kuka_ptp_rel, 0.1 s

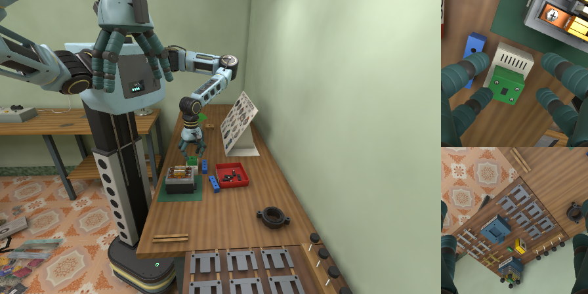R joints 135 61 -99 100 -62 115 144, 400 -299 507, 0 0 -100, 18 98 0, 112, tips 19 -66 131, 19 66 131, -19 66 132, -19 -66 131. L joints 87 28 -117 127 -111 69 -25, 289 57 116, 1 -2 -100, -62 -79 1, 43, tips 19 30 131, 19 -30 131, -19 -29 131, -19 29 131. Torso joints 791. Base. Camera 721 -604 582, -36 80 -48, 91 42 3

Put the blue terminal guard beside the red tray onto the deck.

R: PTP_REL {A1 0.00, A2 0.00, A3 0.00, A4 -0.08, A5 -0.02, A6 0.03, A7 -0.07}
L: PTP_REL {A1 -0.84, A2 1.02, A3 0.26, A4 -1.98, A5 -0.16, A6 -0.14, A7 6.44}
L: GRIP(44.1)
